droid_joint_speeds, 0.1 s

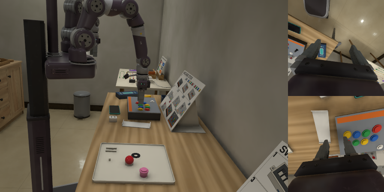R joints 0 19 57 89 1 15 16, 380 -189 986, 0 1 -100, 30 95 1, 47. L joints 47 7 5 138 0 30 -46, 235 373 1169, 0 0 -100, 0 100 0, 94. Torso joints 883. Base. Camera -138 -1321 1380, 41 87 -28, 91 -41 7

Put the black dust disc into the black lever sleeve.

[0.78, -0.15, 0.09, 0.26, 0.04, -0.22, -0.87, 0.50, 0.00, 0.00, 0.00, 0.00, 0.00, 0.00, 0.00, 0.00, 0.000, 0.000, 0.000, 0.00]
